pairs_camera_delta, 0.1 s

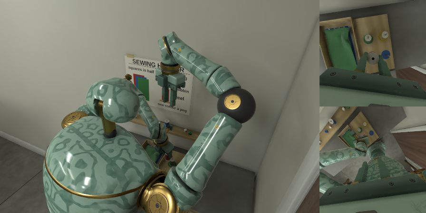R 36 -21 773, 0 85 53, 63 42 -65, 30. L 42 252 1072, 24 67 70, 67 41 -62, 30. Base. Camera 1749, 1 -85 -53

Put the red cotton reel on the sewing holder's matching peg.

R: position x=+0 y=+0 z=+0 | L: position x=-6 y=+19 z=-6 rotation rx=-0.5 ry=+1.5 rz=+0.8 grip=-4 | base forward=+0 left=+0 turn_left=+0.0
